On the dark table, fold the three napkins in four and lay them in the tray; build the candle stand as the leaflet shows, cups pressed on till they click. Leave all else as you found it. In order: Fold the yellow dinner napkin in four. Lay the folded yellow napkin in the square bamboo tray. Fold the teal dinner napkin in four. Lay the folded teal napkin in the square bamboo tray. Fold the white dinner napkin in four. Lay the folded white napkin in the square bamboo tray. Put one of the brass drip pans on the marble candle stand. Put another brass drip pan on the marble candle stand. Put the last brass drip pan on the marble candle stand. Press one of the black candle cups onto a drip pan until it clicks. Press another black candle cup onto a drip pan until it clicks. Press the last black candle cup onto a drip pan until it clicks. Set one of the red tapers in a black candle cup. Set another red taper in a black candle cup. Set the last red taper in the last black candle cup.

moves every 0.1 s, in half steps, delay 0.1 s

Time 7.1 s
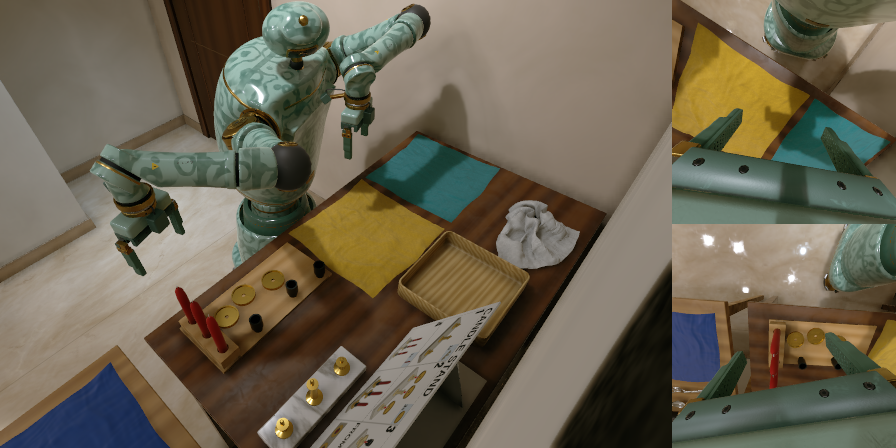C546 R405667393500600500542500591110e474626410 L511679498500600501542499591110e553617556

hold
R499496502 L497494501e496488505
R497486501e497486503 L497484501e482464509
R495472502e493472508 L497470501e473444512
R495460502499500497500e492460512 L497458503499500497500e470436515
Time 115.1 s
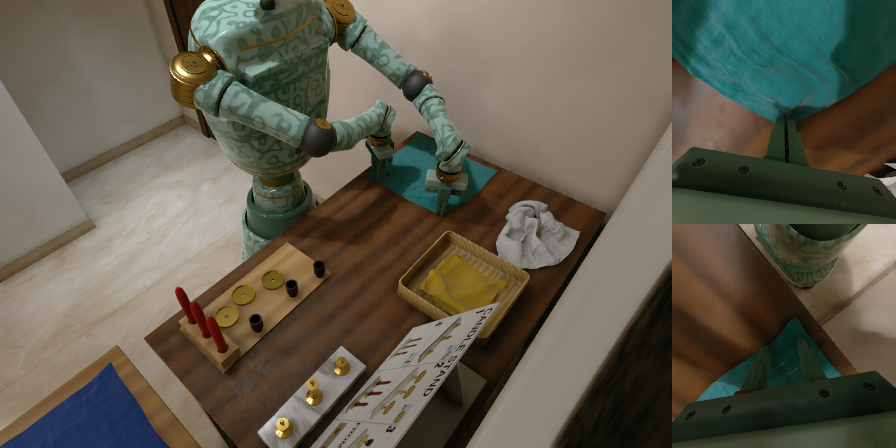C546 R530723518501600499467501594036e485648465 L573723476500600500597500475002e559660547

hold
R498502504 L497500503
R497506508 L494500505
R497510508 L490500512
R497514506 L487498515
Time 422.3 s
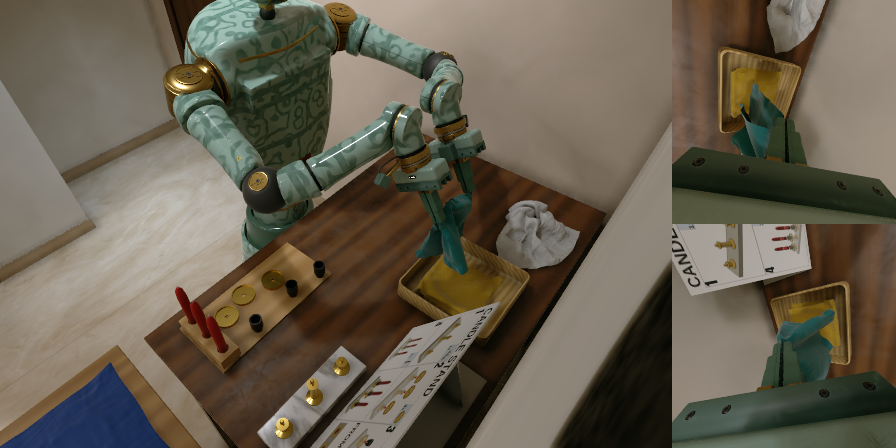C546 R551659405541583462439556557002e463637405 L571662430532581452565444449001e568636524

R488462522503500506500 L471494516473506524500
R486462521503502506500 L470496514473504524500
R486462521501502507500 L470494514471504524500
R486464521501502507500 L468496516472502526500
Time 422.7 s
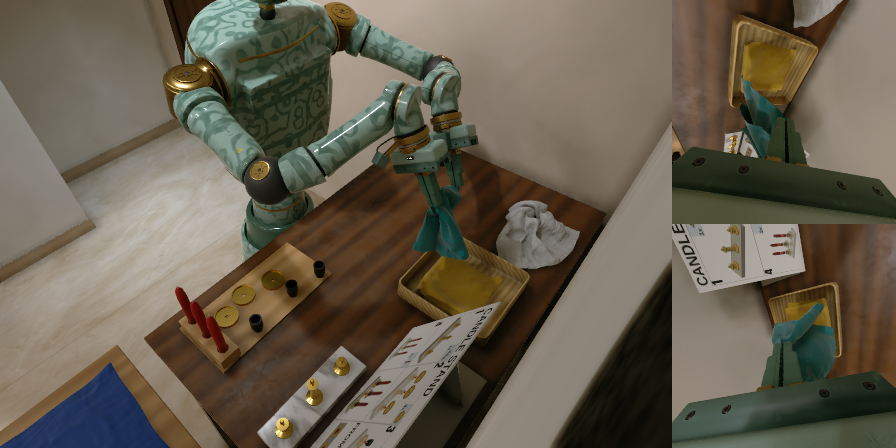C546 R549651409537585463437552558002e465631405 L564661433516574435573447457001e570643534

R486464523503502506500 L470496514475498526500
R485464525503500506500 L471496513479494527500
R483464523501496507500 L468496513480492529500
R485466525502490509500e506472503 L467496511479490530500
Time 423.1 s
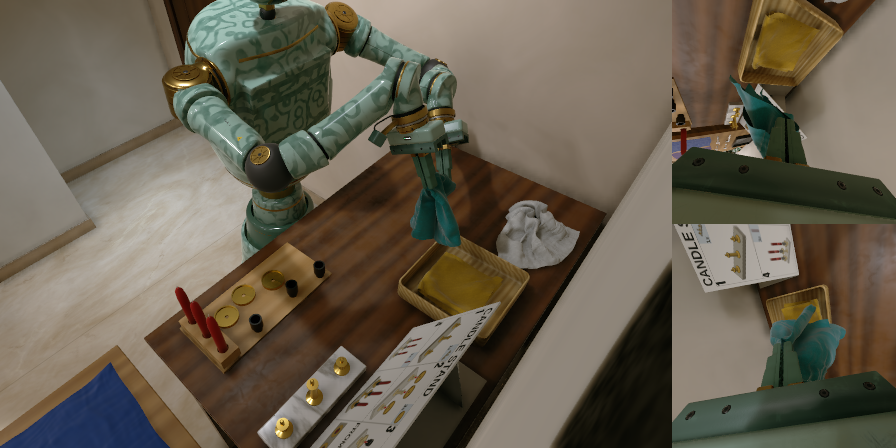C546 R546644414532587463435549559002e467623405 L558660436504564423584456468001e569650544

R483466526502488511500 L467496508479490530500
R482468525502486511500 L466496507480490529500
R482468525502486511500 L464496505480490529500
R480468526502486511500 L466496504480490529500
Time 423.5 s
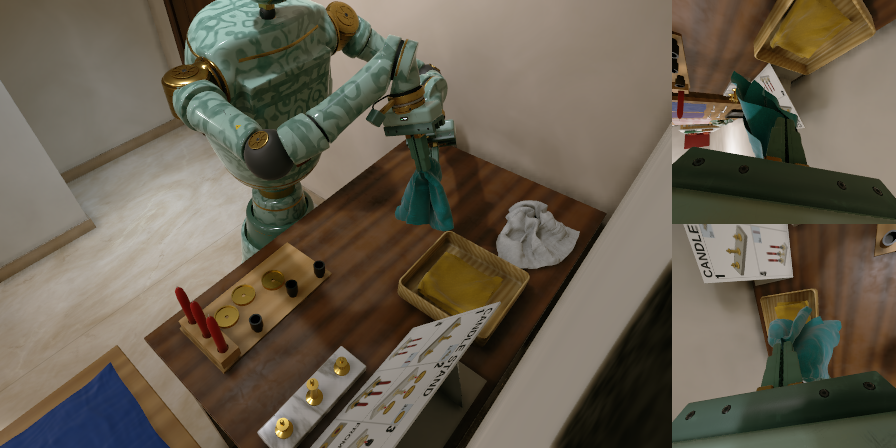C546 R542637420529590468426542553002e468616405 L551659438497551414594473480001e566657551

R480468529502484511500 L464496503482490530500
R480470529502484511500 L464496503480490529500
R482474525501486510500 L466496501482492527500
R485480519501490507500 L474498502486494521500
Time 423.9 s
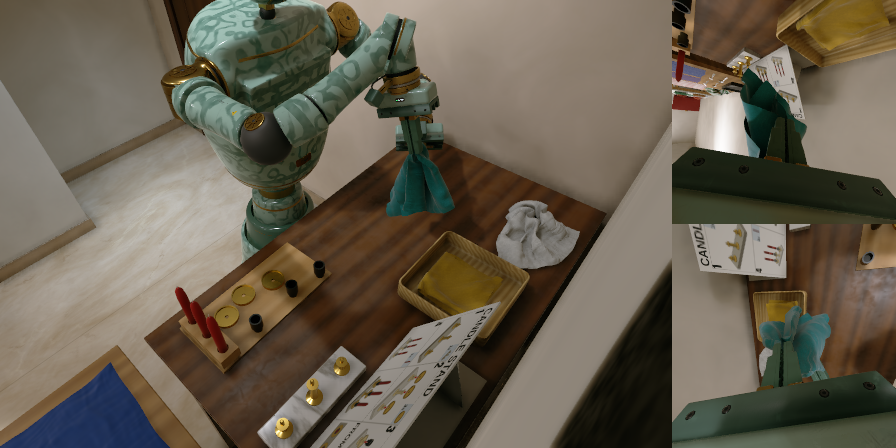C546 R538630425524593472417535544002e468608406 L543659439493537407599492490001e560666555

R491486514501494504500 L484498501492496512500
L493500501497498506500
R499496501 L497500500
hold
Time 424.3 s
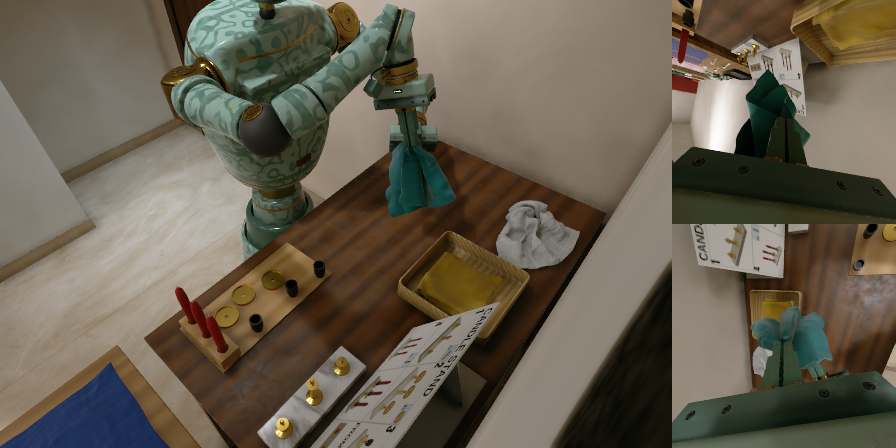C546 R537628428522594473415532541002e467604406 L541658439493532405600500492001e556670556

hold
hold
hold
hold
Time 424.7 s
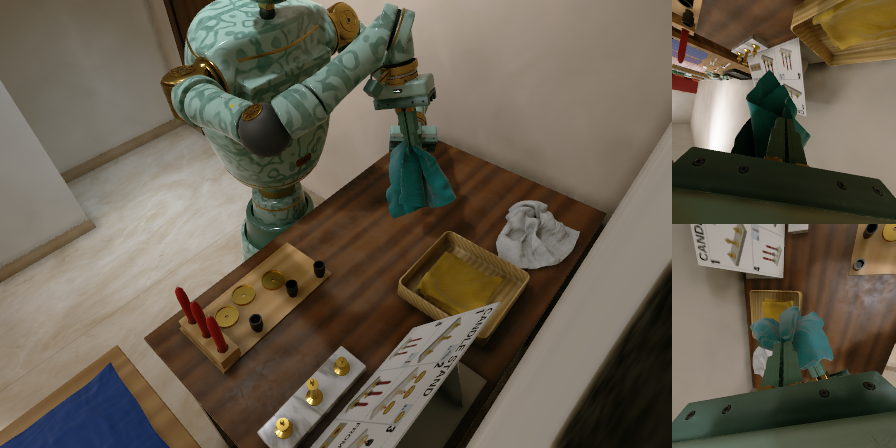C546 R537628428523594473415532541002e467604406 L540658439493532405600500492001e556670556

hold
hold
hold
hold
